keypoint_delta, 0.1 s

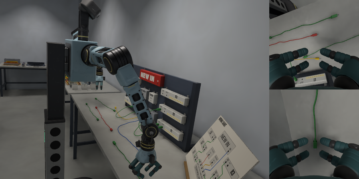R 92 547 727, 0 100 -3, 89 1 45, 24, tips 19 -20 109, 19 20 109, -19 20 109, -19 -20 109. L -277 416 1663, 3 100 0, -15 0 99, 24, tips 19 20 109, 19 -20 109, -19 -20 109, -19 20 109. Base. Camera 589, 2 22 97, 100 -9 0

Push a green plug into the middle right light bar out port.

R502520500501501502501500502t500500500i500501500m500500500r500500500 L500500500501500495499500504t500500500i500500500m500499500r500501500 B500500500
